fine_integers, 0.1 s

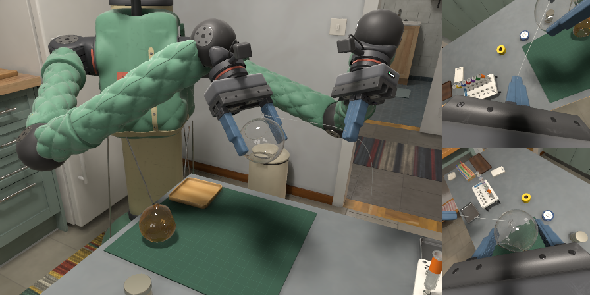R 862 306 1057, 62 35 -71, 50 -87 0, 78. L 845 474 1059, 52 -37 -77, -85 -36 -39, 0. Camera 1411 183 1303, -90 9 -42, 10 100 0
86222,30637,105713,-26417,-7047,-11002,7842,84547,47360,105851,-23510,17699,-10482,0

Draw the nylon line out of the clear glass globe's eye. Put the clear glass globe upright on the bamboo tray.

86226,30656,105723,-26415,-7041,-11010,7256,84165,51015,105918,-23512,17686,-10448,0
